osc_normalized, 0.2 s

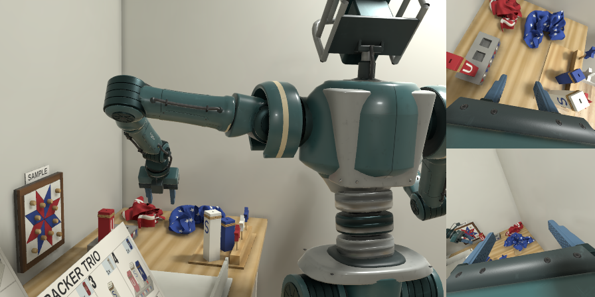R 573 -163 366, 61 79 -7, 78 -62 -10, 110. L 427 420 189, 55 -14 -82, -26 -97 -1, 57. Base. Camera -960 571 582, 96 -23 -17, -23 -97 3

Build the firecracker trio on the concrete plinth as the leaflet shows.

[0.000, 0.000, 0.000, 0.000, 0.000, 0.000, -1.00, -0.047, -0.090, 0.017, -0.001, 0.005, -0.224, -0.03, 0.000, 0.000, 0.000]
